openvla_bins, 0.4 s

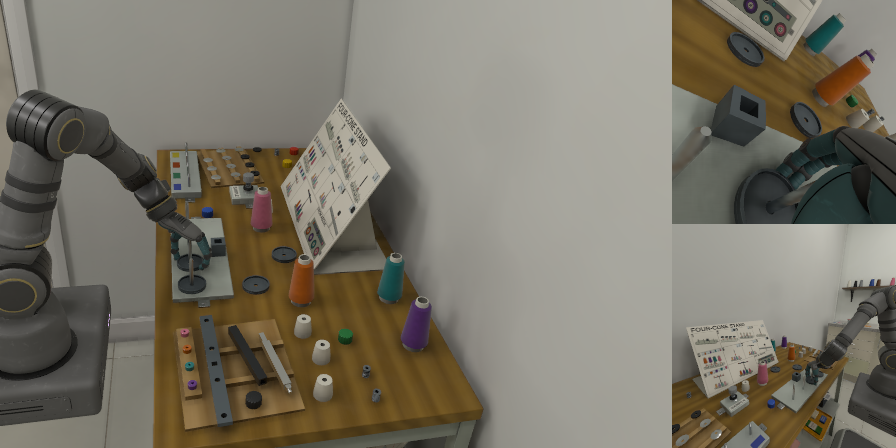R -314 76 1298, -9 85 52, 94 23 -23, 50, tips 12 8 104, 18 71 105, 4 71 105. Base. Camera 780, 10 -86 -51

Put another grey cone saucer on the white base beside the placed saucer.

128 128 128 128 128 128 161 127 113 130 128 137 129 128 133 128 128 128 128
